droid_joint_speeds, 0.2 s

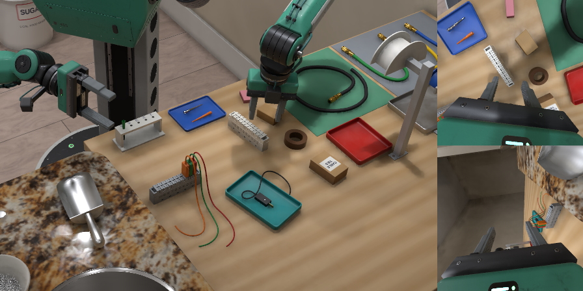R joints 67 16 -72 111 -149 28 -53, 529 209 1050, 33 94 -7, 2 -8 -100, 68. L joints 40 118 -48 129 108 -74 31, 305 510 940, -5 -6 -100, -25 97 -5, 52. Torso joints 549. Camera 1530 645 1973, -72 -14 -68, -25 97 7

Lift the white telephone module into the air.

[0.00, 0.00, 0.00, 0.00, 0.00, 0.00, 0.00, 0.38, -0.11, 0.01, 0.06, 0.04, 0.33, 0.00, 0.99, 0.53, 0.000]
